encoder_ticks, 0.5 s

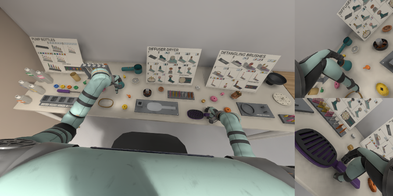R joints -8 30 4 86 50 -50 2, 368 -430 15, 0 0 -100, 100 0 0, 41, tips 13 12 104, 18 67 105, 3 66 105. L joints 17 29 -18 115 49 -102 62, 452 219 205, -1 0 -100, -100 2 1, 81, tips 13 10 103, 18 -89 104, 3 -89 105. Torso joints 386. Base. Camera 68 4 722, 51 3 -86, 7 -100 0
1960,2385,2089,3028,2619,1475,2076,41,13,12,104,18,67,105,3,66,105,2238,2383,1844,3352,2610,885,2757,81,13,10,103,18,-89,104,3,-89,105,386,0,0,2048

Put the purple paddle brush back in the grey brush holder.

1959,2385,2089,3028,2618,1475,2076,30,13,18,104,18,59,105,3,61,105,2238,2383,1844,3352,2610,885,2757,81,13,10,103,18,-89,104,3,-89,105,386,0,0,2048
